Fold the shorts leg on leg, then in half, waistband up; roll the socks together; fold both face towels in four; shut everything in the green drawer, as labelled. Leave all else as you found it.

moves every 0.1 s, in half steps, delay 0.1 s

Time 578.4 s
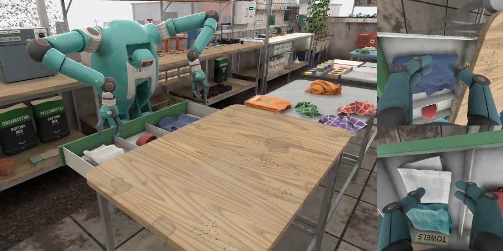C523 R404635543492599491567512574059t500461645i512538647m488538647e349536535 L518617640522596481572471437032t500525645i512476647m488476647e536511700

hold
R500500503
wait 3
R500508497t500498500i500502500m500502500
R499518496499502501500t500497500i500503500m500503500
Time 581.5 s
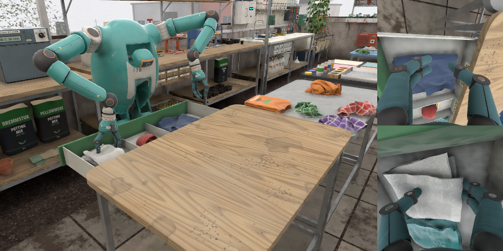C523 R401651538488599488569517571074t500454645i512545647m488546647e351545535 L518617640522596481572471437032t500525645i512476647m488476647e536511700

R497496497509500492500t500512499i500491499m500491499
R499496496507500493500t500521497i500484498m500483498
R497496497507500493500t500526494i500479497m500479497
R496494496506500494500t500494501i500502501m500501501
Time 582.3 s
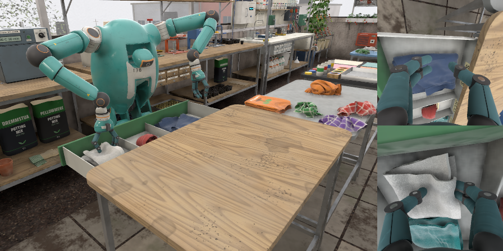C523 R400649537497600497570505571054t500464646i512535647m488535647e346542536 L518617640522596481572471437032t500525645i512476647m488476647e536511700

R503498503497500503500
hold
hold
hold
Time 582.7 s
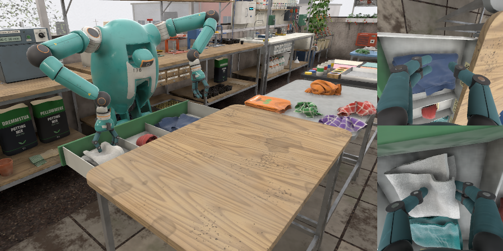C523 R400649537496600495570506571048t500467646i512532646m488532647e347542536 L518617640522596481572471437032t500525645i512476647m488476647e536511700

R499498501497498503500t500498500i500502500m500502500
R497496500493496507500t500497500i500503500m500503500
R497496500491496508500t500497500m500503500
R497496500491496508500t500496500i500504500m500504500
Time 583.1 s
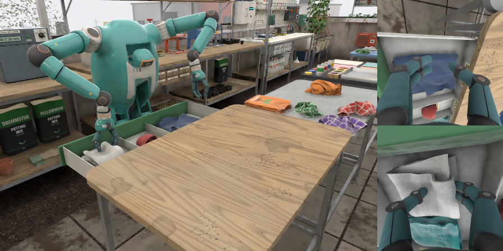C523 R400649537493599492568511572051t500465646i512533646m488533647e348542536 L518617640522596481572471437032t500525645i512476647m488476647e536511700

R499496501491496508500
R499496501493494507500t500496500i500504500m500504500
R497498500494494506500
R494498500494494506500t500497500i500503500m500503500
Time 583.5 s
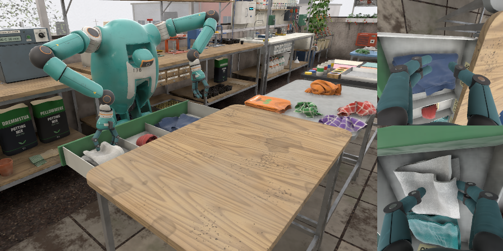C523 R399648537487598486564519574059t500462646i512537646m488537647e350543535 L518617640522596481572471437032t500525645i512476647m488476647e536511700

R494498503494492503500
R493498504494492503500t500497500i500503500m500503500
R493498504496492504500t500498500m500502500
R496498504496494504500
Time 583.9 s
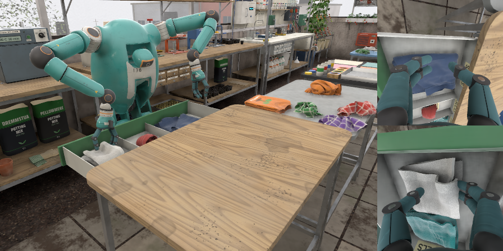C523 R398647538486597481560524577064t500459646i512540646m488540647e350544535 L518617640522596481572471437032t500525645i512476647m488476647e536511700

R497498503497496503500
hold
hold
R497502497504500496500t500497500i500503500m500503500
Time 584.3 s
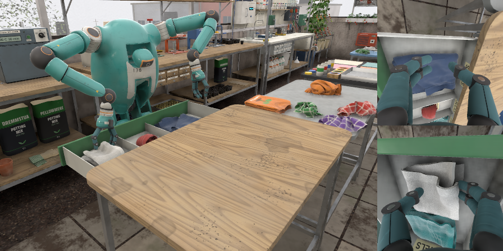C523 R397647538484597479557526578066t500458646i512541646m488541647e350544535 L518617640522596481572471437032t500525645i512476647m488476647e536511700

R496502493509500494500t500496500i500504500m500504500
R493502493510500493500t500496500i500504500m500505500
R493504493510500493500t500496500i500504500
R494504494510500493500t500496500i500504500m500504500
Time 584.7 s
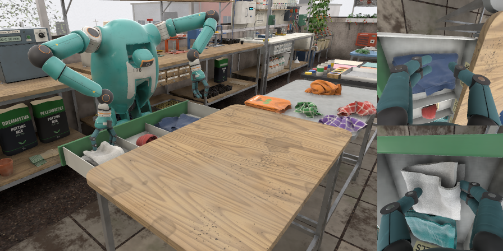C523 R396647537489598485558519579073t500454646i512544646m488545647e347541536 L518617640522596481572471437032t500525645i512476647m488476647e536511700

R497504494510500493500t500496500i500504500m500503500
R497504497510500493500
R497506497510500493500m500502500
R497506497511500492500
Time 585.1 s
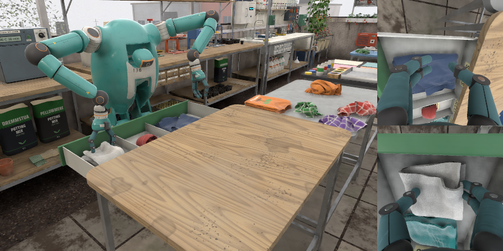C523 R396648536494600492559510580080t500451646i512548646m488548647e345540537 L518617640522596481572471437032t500525645i512476647m488476647e536511700

R497506497511500492500t500498500i500502500m500503500
R497504497507500493500m500502500
R497502497504500496500t500497500i500504500m500503500
R497500497503498497500t500497500m500503500
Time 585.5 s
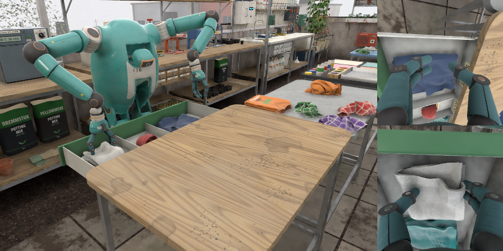C523 R395650536500600499559501581084t500449646i512550646m488550647e343539537 L518617640522596481572471437032t500525645i512476647m488476647e536511700

R497500497t500497500i500503500m500503500
R497500497t500496500i500503500m500503500
R496502499501498501500i500503500m500503500
R494502497t500496500i500504500m500504500
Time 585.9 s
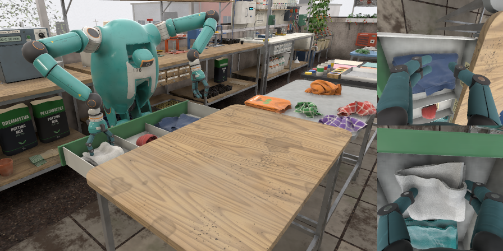C523 R395650535500600500558500581091t500445646i512553646m488553647e342538538 L518617640522596481572471437032t500525645i512476647m488476647e536511700

R496500496500498500500
R494500497t500496500i500504500m500504500
R496500499
hold
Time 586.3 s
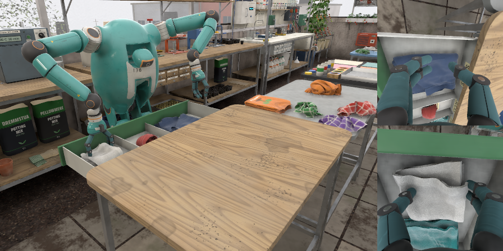C523 R393650535500600500557500582099t500442646i512557647m488557647e342538538 L518617640522596481572471437032t500525645i512476647m488476647e536511700

R499500499
hold
hold
hold
R500498500499498501500
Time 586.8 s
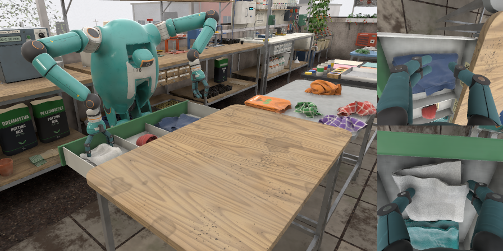C523 R393650534500600500557500582101t500440646i512559647m488559647e342538538 L518617640522596481572471437032t500525645i512476647m488476647e536511700

R500496500496500501500
R501496501494500503500
R500496500496500504500t500498500i500502500m500502500
hold
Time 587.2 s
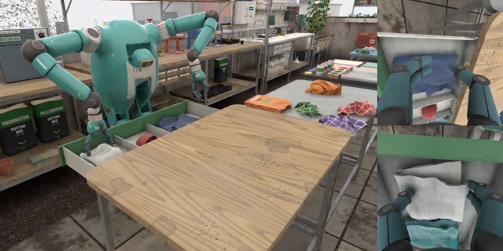C523 R393649534498600497557504582102t500440646i512559647m488559647e342538538 L518617641522596481572471437032t500525645i512476647m488476647e536511700

R499500499t500497500i500503500m500503500
R497500497
R494500497t500497500i500503500m500503500
R494500497
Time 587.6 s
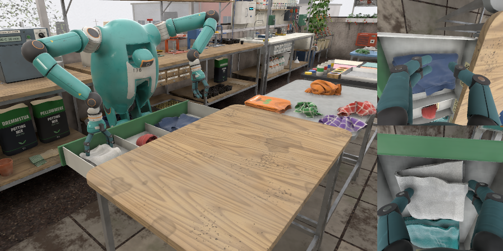C523 R393649534498600497557504582108t500437646i512562647m488562647e342538538 L518617640522596481572471437032t500525645i512476647m488476647e536511700

R493500496501500499500t500498500i500503500m500503500
R492500494
R492500494t500498500i500502500m500502500
R492500494
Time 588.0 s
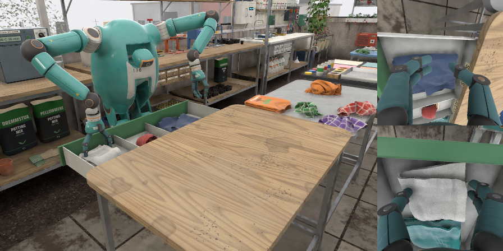C523 R391649533498600498557503582113t500435646i512565647m488565647e341537538 L518617640522596481572471437032t500525645i512476647m488476647e536511700

R492500494e500492500
hold
R500500497
hold
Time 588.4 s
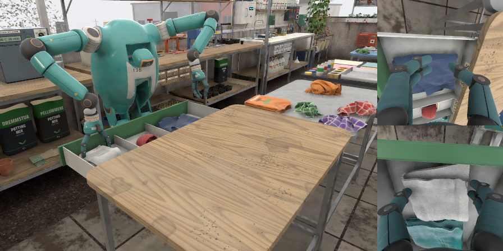C523 R390649532498600498557503582115t500433646i512565647m488565647e341536538 L518617640522596481572471437032t500525645i512476647m488476647e535511699

hold
R500498503497500503500t500499500i500501500m500501500
R501496504493500504500t500498500i500502500m500502500
R504494504493500504500i500502500
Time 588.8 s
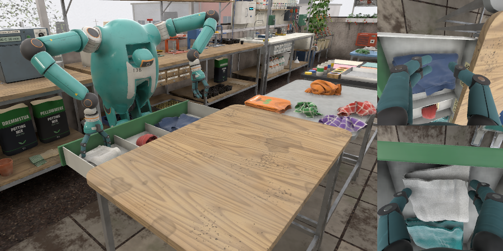C523 R390648532497600495557506582117t500432646i512566647m488566647e341536538 L518617640522596481572471437032t500525645i512476647m488476647e536511699

R503492503493500504500
R504490501494498503500
R506488500497498503500
R510484499499496501500
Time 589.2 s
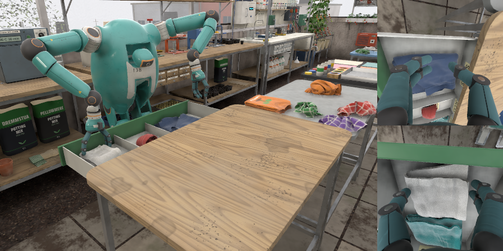C523 R391646533494599491556510582119t500431646i512568647m488567647e341536538 L518617640522596481572471437032t500525645i512476647m488476647e535511699

R513480496500494500500
R516480493500494500500
R517478495500494500500t500501500
R517476495500492500500t500505501i500497501m500497501
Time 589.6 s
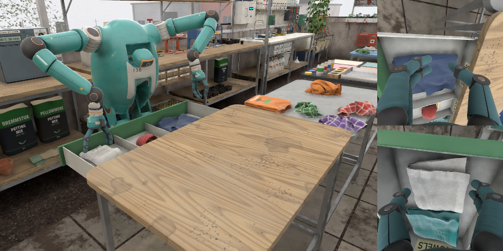C523 R394642532494599491552511585119t500431646i512568647m488567647e342534538 L518617640522596481572471437032t500525645i512476647m488476647e535511699

R518476493500490500500t500503500i500497500m500497500
R520474495500490500500t500506501i500495501m500496501
R521472493500488500500t500501499i500498499m500499499
R521470493501488501500t500503501i500497501m500498501
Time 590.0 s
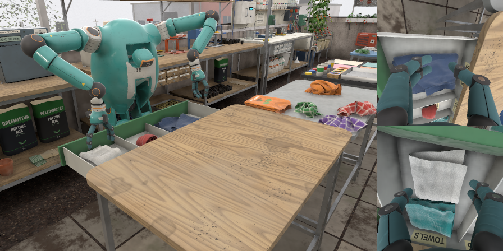C523 R398636530495599490545511589110t500437646i512563647m488564647e343532537 L518617640522596481572471437032t500525645i512476647m488476647e535511699

R521470490500490500500t500511502i500490502m500491502
R513482493t500501500i500498500m500499500
R504494499500498500500t500507501i500493501m500494501
Rt500493498i500505498m500504498
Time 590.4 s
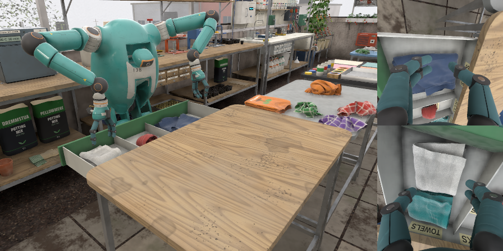C523 R401632529496599490541511591101t500441647i512558648m488560648e344530537 L518617640522596481572471437032t500525645i512476647m488476647e535511699

Ri500505499
Rt500495498i500505498m500503498
R504500501500496500500i500502499m500501499
R507498501499492499500t500502500
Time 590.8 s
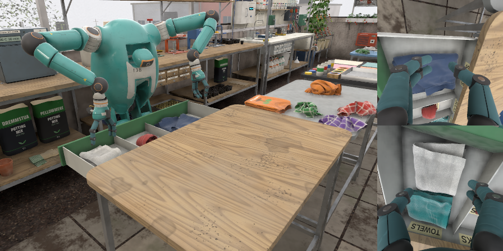C523 R402632529496599490540511591108t500437646i512562646m488562646e344530537 L518617640522596481572471437032t500525645i512476647m488476647e535511699

R508496503499492499500t500501500i500499500m500499500
R510494504499490499500t500501500
R514494506496486499500t500506501i500495501m500496501
R517494506496486499500t500503500i500496500m500496500
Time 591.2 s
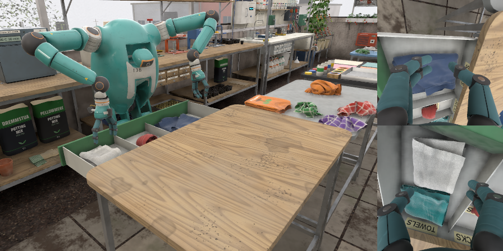C523 R404631530498599488532512594105t500439646i512561646m488561647e345530537 L518617640522596481572471437032t500525645i512476647m488476647e535511699

R518494507497484497500t500504501i500496501m500496501
R520492509497480497500t500511501i500490501m500490501
R524492513496478499500t500501500i500496500m500496500
R528492514494476497500t500501499i500497499m500497499
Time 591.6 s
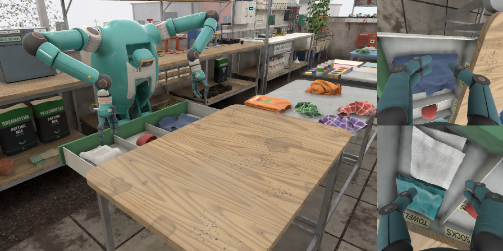C523 R409629532501599485518514597088t500448647i512553647m488553647e346531536 L518617640522596481572471437032t500525645i512476647m488476647e535511699

R531490517496474496500t500498499i500497499m500498499
R532490519496472496500t500505499i500496499m500496499
R535492522494468497500t500503500i500495500m500495500
R538492524493468496500t500507499i500494500m500495500e524502493
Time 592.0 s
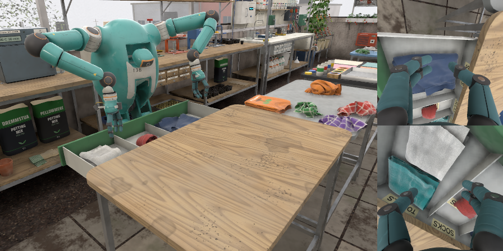C523 R416627536507598483497518598084t500448646i512549646m488550646e349532535 L518617640522596481572471437032t500525645i512476647m488476647e535511699

R539492526492468494500t500509500i500494501m500494501
R539494529493468493500t500510500i500494500m500495500
R541496533493468493500t500508500i500495500m500495500
R544496533493468490500t500506500i500495500m500492500
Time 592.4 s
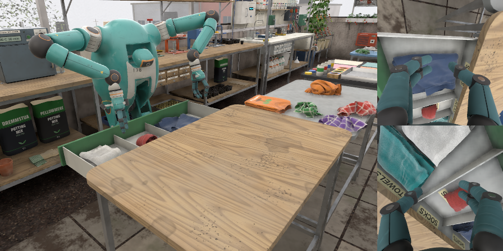C523 R425626542517597480475524594068t500458646i512543646m488544647e354533534 L518617640522596481572471437032t500525645i512476647m488476647e536511700

R542496532493470490500i500495500m500495500
R539496531493472490500t500504500i500495500m500492500
R538496533493474493500t500505500i500495500m500495500
R536498531493476493500t500505500i500495500m500495500
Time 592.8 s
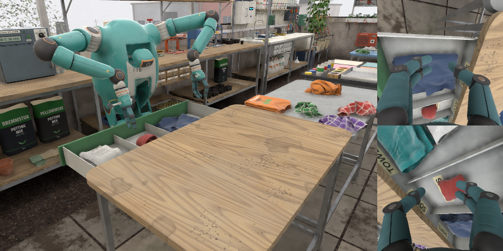C523 R434625549528594480457531585057t500463645i512537647m488536647e358536533 L518617640522596481572471437032t500525645i512476647m488476647e536511700

R534498529496478493500t500505500i500495500m500495500
R529498527496480493500t500505500i500495500m500495500
R527498524494482494500t500505500i500495500m500495500
R521500521496486496500t500505500i500495500m500495500
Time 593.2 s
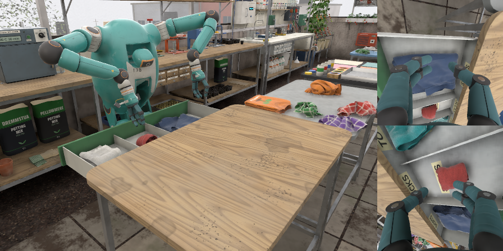C523 R441625555535592481446536576046t500469646i512532647m488531647e363539532 L518617640522596481572471437032t500525645i512476647m488476647e536511700

R520500517497488497500t500504500i500495500m500495500
R518500516497490497500t500504499m500497499
R515500513499490496500t500512497i500491498m500491498
R513500513500492497500t500503499i500498499m500497499
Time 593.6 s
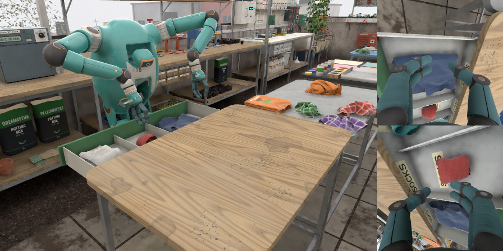C523 R445624559539590483441539570034t500475645i512526646m488526646e366541532 L518617640522596481572471437032t500525645i512476647m488476647e536511700

R507500507499496499500t500508498i500493499m500493499
Rt500495502i500502501m500502501
hold
Ri500503501
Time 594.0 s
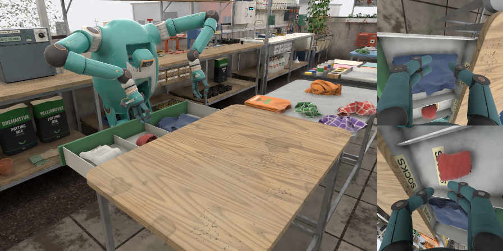C523 R446624560540590483440540569030t500476645i512524646m488523646e367541532 L518617640522596481572471437032t500525645i512476647m488476647e536511700

B499500500
B492500500
B479500500
B464500500
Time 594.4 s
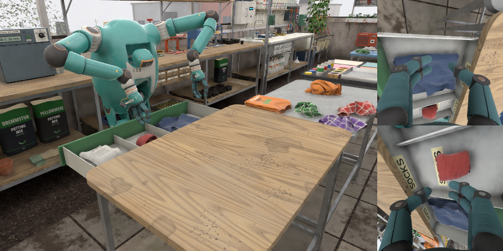C523 R444625562540590483440540569034t500474646i512525647m488524646e364541535 L516617643522596481572472437032t500525645i512476647m488476647e533511702

B452500500
B445500500
B442500500
B444500500
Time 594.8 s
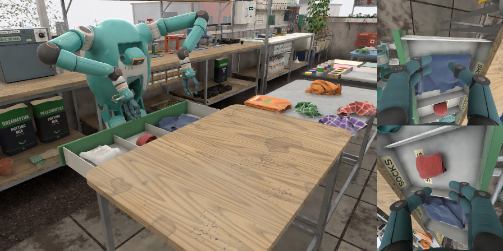C523 R427624579540590483440540569034t500474646i512525647m488524646e347541551 L499617659522596481572471437032t500525645i512476647m488476647e516511718

B451500499
B461500499
B475500500
B490500500
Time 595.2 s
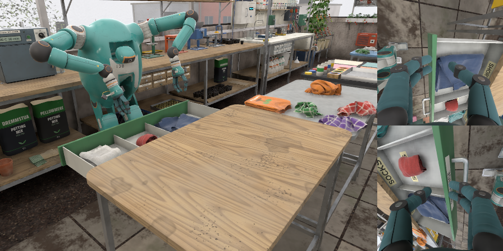C523 R414624592540590482440541569034t500474646i512525647m488525646e335541564 L485616672522596481572470437032t500525645i512476647m488476647e504511731

hold
hold
hold
hold
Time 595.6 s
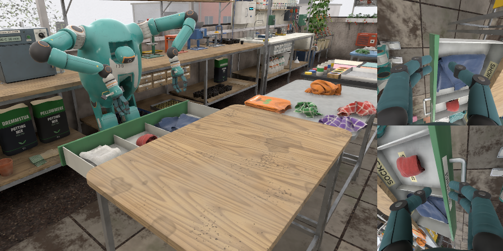C523 R414625591540590483440540569034t500474646i512525647m488524646e335541564 L486617671522596481572471437032t500525645i512476647m488476647e504511731

hold
hold
hold
R499502507499500499500
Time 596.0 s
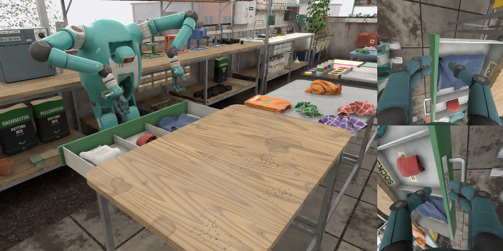C523 R414624591540590483440540569034t500474646i512525647m488525646e334541564 L486617672522596481572471437032t500525645i512476647m488476647e504511731

R498504516
R497508520496500499500
R497510523496498499500
R496512527496498499500
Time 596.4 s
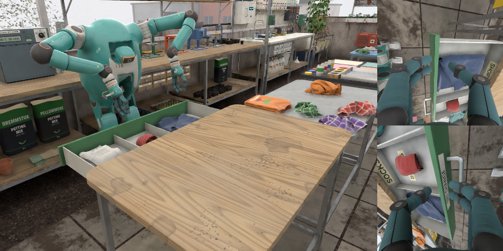C523 R414626595541589481440542568034t500474646i512525647m488525646e336545564 L486617672522596481572471437032t500525645i512476647m488476647e504511731

R496514530494498497500
R496518532493498496500
R494524534492498494500
R496530530489500494500
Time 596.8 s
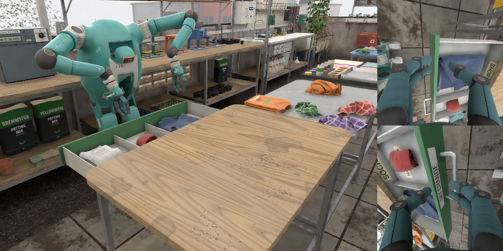C523 R413630602544587477440548564034t500474646i512525647m488525646e338553566 L486617672522596481572471437032t500525645i512476647m488476647e504511731

R494534525487500493500
R496538521486500491500
R494544520485500490500
R496546518483500491500
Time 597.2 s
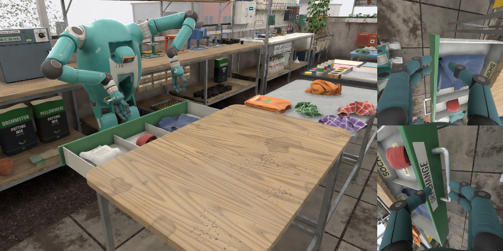C523 R412638607549581468443558559034t500474646i512525647m488525646e340566570 L486617672522596481572471437032t500525645i512476647m488476647e504511731

R497544514484500493500
R501540510487500493500
R504536504490500493500
R509530497494500494500
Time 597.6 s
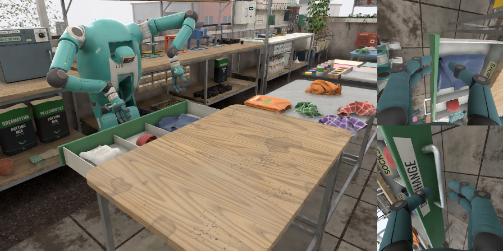C523 R412647609554574460447566553034t500474646i512525647m488525646e341576575 L486617672522596481572471437032t500525645i512476647m488476647e504511731

R511524492496500496500
R514520489
R516516487499500499500
R516512487
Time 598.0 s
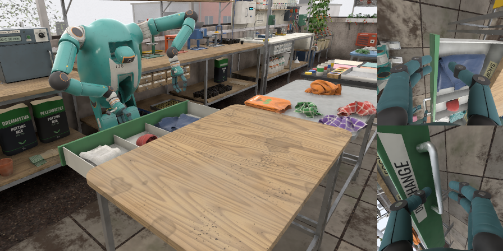C523 R415652606555572458449569551034t500474646i512525647m488525646e342578577 L486617672522596481572471437032t500525645i512476647m488476647e504511731

R511510492499500499500
R506506494
R501502499
hold
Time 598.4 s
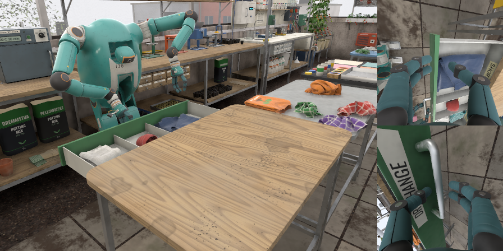C523 R416653605556572458449569551034t500474646i512525647m488525646e343579577 L486617672522596481572471437032t500525645i512476647m488476647e504511731

hold
Rt500505500i500495500m500496500
hold
Rt500506500i500495500m500495500
Rt500506500i500495500m500495500
Rt500505500i500495500m500496500
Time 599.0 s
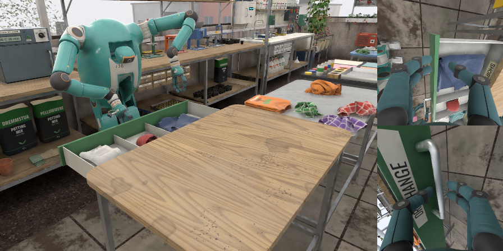C523 R416653605556572458449569551022t500480646i512520647m488520646e343579577 L486617672522596481572471437032t500525645i512476647m488476647e504511731

Rt500505500i500495500m500495500
Rt500505500i500495500m500495500
Rt500505500i500495500
Rt500500499i500495500m500495500
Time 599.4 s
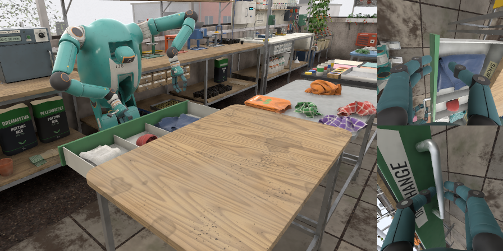C523 R416653605556572458449569551012t500485646i512514647m488515646e343578577 L486617672522596481572471437032t500525645i512476647m488476647e503511731

Rt500499499i500495500m500495500
Rt500502499i500499500m500499500
Rt500513495i500494497m500495497
Rt500522490i500488494m500488494
Rt500527486i500482491m500482491
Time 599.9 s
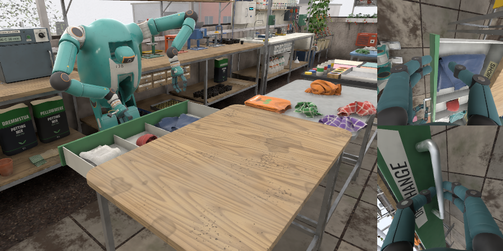C523 R417653605556572458449569551009t500487645i512511646m488513646e343579577 L486617672522596481572471437032t500525645i512476647m488476647e504511731

Rt500525487i500482491
hold
Rm500482492
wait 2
R503500497
R509500492
R513498487
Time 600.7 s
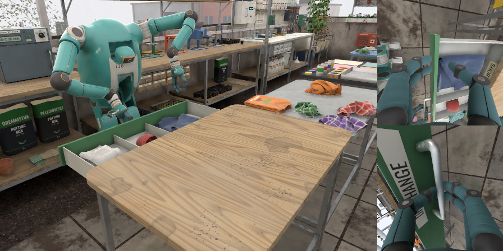C523 R417653605555572458449569551007t500488645i512511646m488513646e343578576 L486617672522596481572471437032t500525645i512476647m488476647e504511731

R520498483
R524498479t500519490i500480491m500479491
R521494485t500511495i500481491m500480490
R523490483t500509495i500485493m500484493
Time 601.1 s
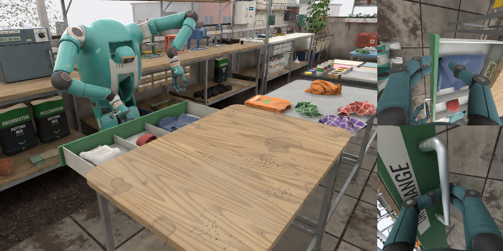C523 R420654601555572458449569551000t500502638i512506644m488507644e345577576 L486617672522596481572471437032t500525645i512476647m488476647e504511731

R530490476t500509495i500486494m500486494
R538490468t500509495
R546486461499502496500
R555486454t500508495i500484493m500484493e530476490
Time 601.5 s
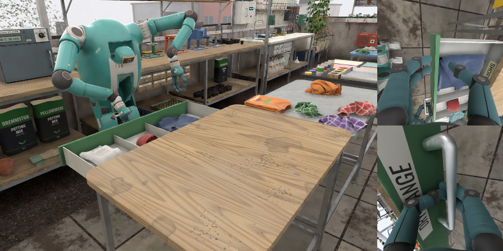C523 R424655598556572458449569551000t500504638i512507644m488508645e347576576 L486616672522596481572471437032t500525645i512476647m488476647e503511731

R558486451
R561486448
R563486447500500500500
R565486444
